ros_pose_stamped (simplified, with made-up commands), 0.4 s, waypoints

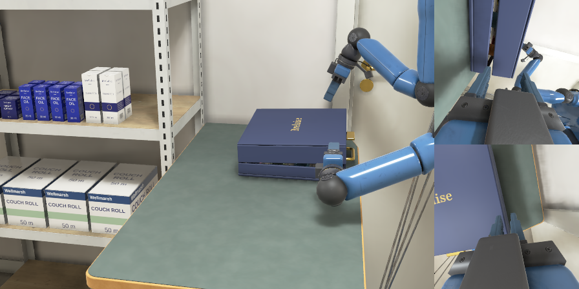R 362 -386 162, 40 -2 -91, -4 -100 0, 20. L 327 60 97, 1 -100 0, 5 0 100, 67. Base. Camera 305 1556 661, 22 -92 -33, -97 -23 -2
right_pose: {position: {x: 0.3623, y: -0.3862, z: 0.1622}, orientation: {x: 0.978, y: -0.018, z: 0.207, w: 0.004}}
right_gripper: {position: 0.0196}
left_pose: {position: {x: 0.3266, y: 0.0601, z: 0.0966}, orientation: {x: 0.707, y: 0.019, z: -0.013, w: 0.707}}
left_gripper: {position: 0.0674}
base: {forward: 0.0000, left: 0.0000, turn_left: 0.000}

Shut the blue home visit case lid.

right_pose: {position: {x: 0.3593, y: -0.3454, z: 0.1647}, orientation: {x: 0.978, y: -0.017, z: 0.207, w: 0.003}}
left_pose: {position: {x: 0.3265, y: 0.0600, z: 0.0967}, orientation: {x: 0.707, y: 0.019, z: -0.013, w: 0.707}}
base: {forward: 0.0000, left: -0.0001, turn_left: 0.000}
